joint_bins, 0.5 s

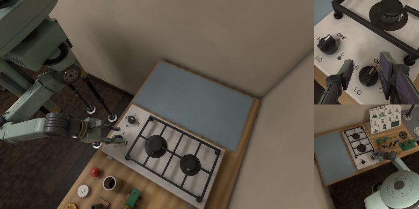R joints 113 78 -67 136 -76 75 -8, 568 -169 102, 55 33 -77, 51 -86 0, 41. Torso joints 603. Base. Camera 835 -303 835, -19 41 -89, 92 39 -2

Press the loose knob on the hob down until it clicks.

127 129 128 128 128 128 130 1 128 128 128 128
